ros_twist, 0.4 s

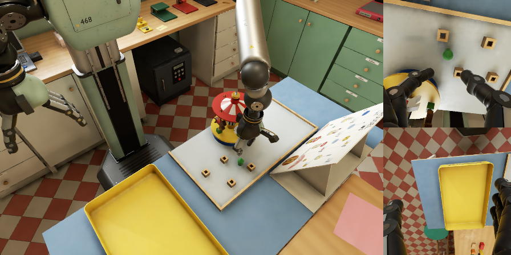R 425 -298 397, 0 0 -100, 0 100 0, 126, tips 0 -75 145, 23 74 147, 0 74 147, -23 74 147. L 630 198 120, 0 0 -100, 9 -100 0, 38, tips 0 29 145, 23 -102 130, 0 -27 147, -23 -102 129. Base. Camera 913 -256 811, -52 40 -76, 62 78 -2

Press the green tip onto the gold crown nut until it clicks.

right_twist: {linear: {x: 0.000, y: 0.000, z: 0.000}, angular: {x: 0.00, y: 0.00, z: 0.00}}
right_gripper: {position: 0.126}
right_thumb: {thumb_x: 0.000, thumb_y: 0.000, thumb_z: 0.000}
right_index: {index_x: 0.000, index_y: 0.000, index_z: 0.000}
right_middle: {middle_x: 0.000, middle_y: 0.000, middle_z: 0.000}
right_ring: {ring_x: 0.000, ring_y: 0.000, ring_z: 0.000}
left_twist: {linear: {x: -0.007, y: -0.005, z: -0.085}, angular: {x: 0.00, y: 0.01, z: 0.00}}
left_gripper: {position: 0.038}
left_thumb: {thumb_x: 0.000, thumb_y: 0.000, thumb_z: 0.000}
left_index: {index_x: 0.000, index_y: 0.000, index_z: 0.000}
left_middle: {middle_x: 0.000, middle_y: 0.000, middle_z: 0.000}
left_ring: {ring_x: 0.000, ring_y: 0.000, ring_z: 0.000}
cmd_vel: {linear: {x: 0.000, y: 0.000}, angular: {z: 0.000}}
